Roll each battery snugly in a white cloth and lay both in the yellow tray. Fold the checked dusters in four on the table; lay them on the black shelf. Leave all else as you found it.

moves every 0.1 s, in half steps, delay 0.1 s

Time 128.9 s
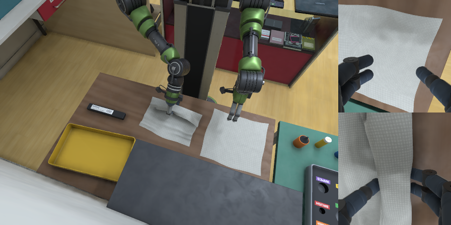C562 R502715375501600502539498592036t500474645i512527647m488526647e460626453 L568702360492596474529527592060t500539646i512462646m488462647e582621440

R498420496510502496500
R498416498512504496500
R500410500514506494500
R500406502516510494500
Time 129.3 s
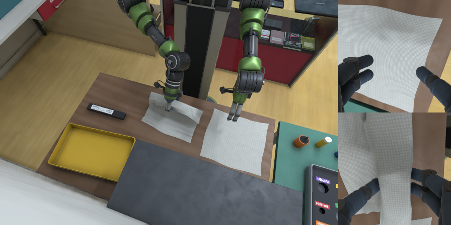C562 R501702374503600507540492591036t500474645i512527647m488526647e460625456 L568702360492596474529527592060t500539646i512462646m488462647e582621440

R500406502518514492500
R500416504518518492500
R502430504516522492500
R502450506514524492500
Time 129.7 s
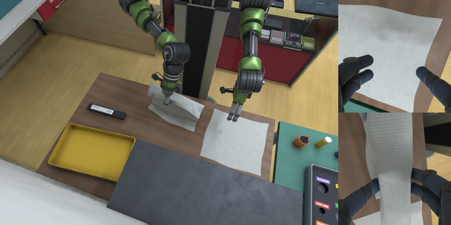C562 R501688374508598516546482587036t500474645i512527647m488526647e461625455 L568702360492596474529527592060t500539646i512462646m488462647e582621440

R500468506512524494500
R500482506512526494500
R500486506510528494500
R502490508510532492500
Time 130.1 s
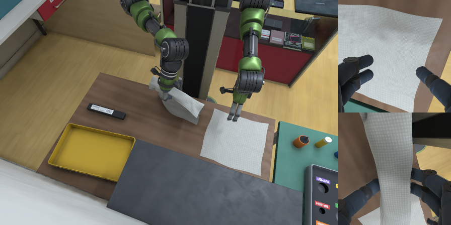C562 R502681375515596522556474578036t500474645i512527647m488526647e463626454 L568702360492596474529527592060t500539646i512462646m488462647e582621440

R502492508508534492500
R500492510508538492500
R500492510508540492500
R502494512508542492500
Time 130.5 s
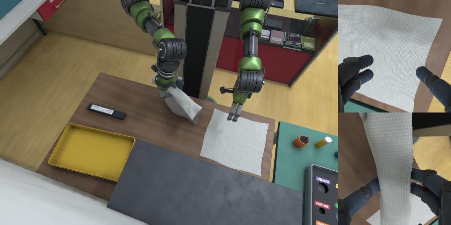C562 R502680376524594523568467565036t500474645i512527647m488526647e464626453 L568702360492596474529527592060t500539646i512462646m488462647e582621440

R502494512506542492500
R502494512506544492500
R502494514504546492500
R502494514504548492500m500486496
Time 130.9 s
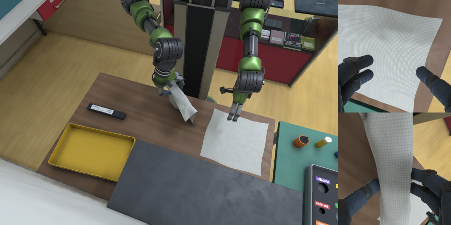C562 R503679378533592519580462546036t500474645i512527647m488526647e464626454 L568702360492596474529527592060t500539646i512462646m488462647e582621440

R502496516504548494500
R502496516502550494500
R502496516502550494500
R502496516502550494500
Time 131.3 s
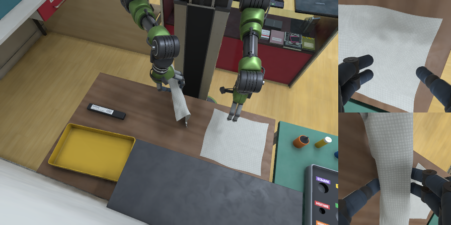C562 R503678380541591511588457522036t500474645i512527647m488526647e463625458 L568702360492596474529527592060t500539646i512462646m488462647e582621440

R502498516502546494500
R502498510500532496500
R502498506500518498500
hold
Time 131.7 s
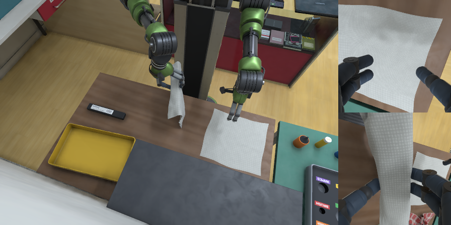C562 R504678382545589500589455498036t500474645i512527647m488526647e461624461 L568702360492596474529527592060t500539646i512462646m488462647e582621440

hold
hold
hold
hold
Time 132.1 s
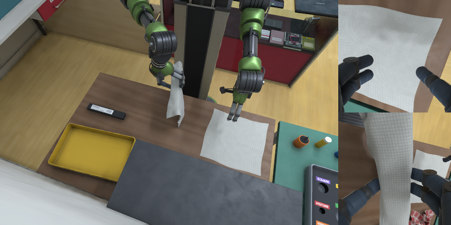C562 R504678382546589499589454496036t500474645i512527647m488526647e461624462 L568702360492596474529527592060t500539646i512462646m488462647e582621440

hold
hold
R500498506498516498500
R502498512498530498500
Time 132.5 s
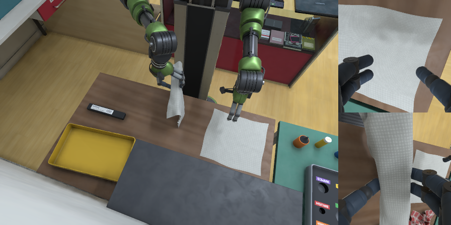C562 R504678382546589499589454496036t500474645i512527647m488526647e461624462 L568702360492596474529527592060t500539646i512462646m488462647e582621440

R504498516500540498500
R504498518500544498500
R504498520500544498500
R504498518500544500500
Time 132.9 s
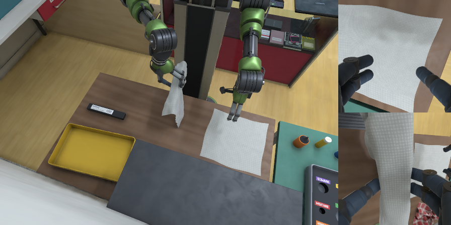C562 R505678384545588490586453479036t500474645i512527647m488526647e459623465 L568702360492596474529527592060t500539646i512462646m488462647e582621440

R504498518500544500500
R506498518500544500500
R506498520500544500500
R506500520500544500500
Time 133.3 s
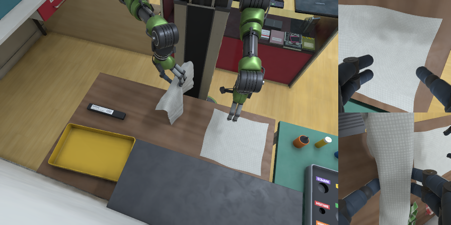C562 R505678386541588478578453459036t500474645i512527647m488526647e456622467 L568702360492596474529527592060t500539646i512462646m488462647e582621440

R506500520500544500500
R506500520500544500500
R506498522502544500500
R508498522502544500500
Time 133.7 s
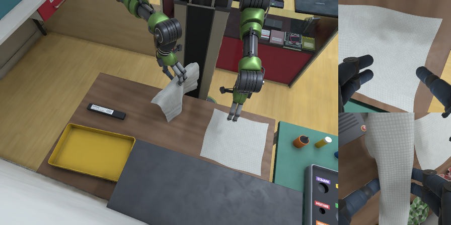C562 R506678389535588469565453440036t500474645i512527647m488526647e452621468 L568702360492596474529527592060t500539646i512462646m488462647e582621440

R508498522502544500500
R508500522500544500500
R508500524500544500500
R508500526500544500500
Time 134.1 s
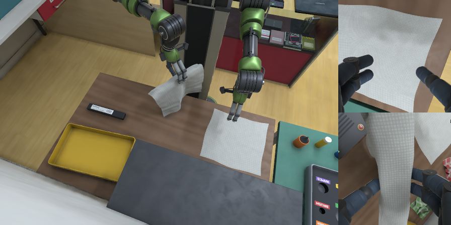C562 R507678393526589462549454426036t500474645i512527647m488526647e448620468 L568702360492596474529527592060t500539646i512462646m488462647e582621440

R508500526502542500500
R508500526502542500500
R510500526502542500500
R510500528502544500500
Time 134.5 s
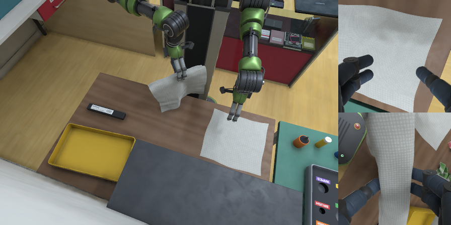C562 R509678396515589457529454416036t500474645i512527647m488526647e444619466 L568702360492596474529527592060t500539646i512462646m488462647e582621440

R510500528502544500500
R511500530502544500500
R513502532504542500500
R513508534506542500500
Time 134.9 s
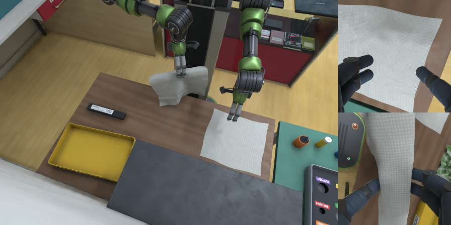C562 R510678401504589455508455411036t500474645i512527647m488526647e441619462 L568702360492596474529527592060t500539646i512462646m488462647e582621440

R513514536510542500500
R515518538512542500500
R515520538514538498500
R513520534514534498500
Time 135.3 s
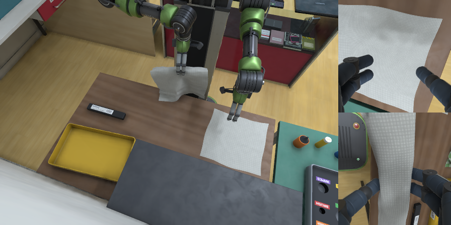C562 R512680406494591459486459410036t500474645i512527647m488526647e440620459 L568702360492596474529527592060t500539646i512462646m488462647e582621440

R510516528512526498500
R508512522508520498500
R504506514506512498500
hold
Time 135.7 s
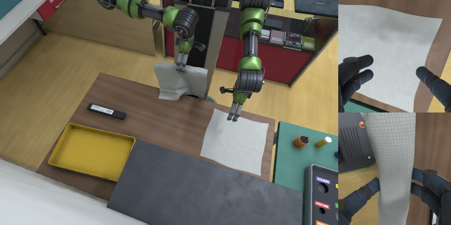C562 R514683411489594467471465411036t500474645i512527647m488526647e440621457 L568702360492596474529527592060t500539646i512462646m488462647e582621440

hold
R500500502
hold
hold
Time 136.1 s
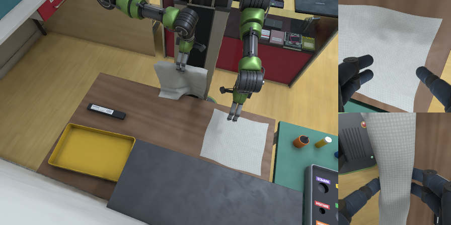C562 R514684412488594469468467411036t500474645i512527647m488526647e440620457 L568702360492596474529527592060t500539646i512462646m488462647e582621440

hold
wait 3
R502494506
R504492510
R506488518
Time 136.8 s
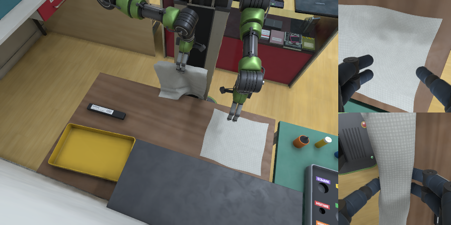C562 R514684412488594469468467411036t500474645i512527647m488526647e440620457 L568702360492596474529527592060t500539646i512462646m488462647e582621440

R506488524502500500500
R509488532504500498500
R511492536506500498500
R513498538508500496500
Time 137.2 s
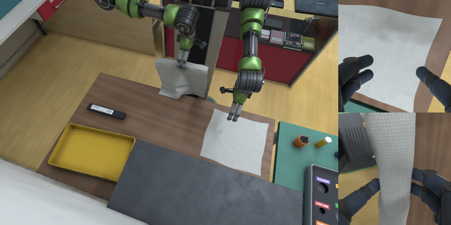C562 R515682416489595469468467411036t500474645i512527647m488526647e439620456 L568702360492596474529527592060t500539646i512462647m488462647e582621440

R513506538510500496500
R511516534510500496500
R508524528510500498500
R504530518510500496500
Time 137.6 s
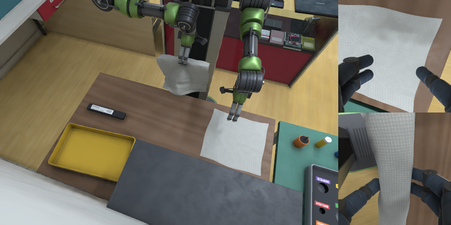C562 R517683422491596474467472410036t500474645i512527647m488526647e437620454 L568702360492596474529527592060t500539646i512462646m488462647e582621440

R502534508510502496500
R500534502510500496500
R500534498510500496500
R500528496508500498500
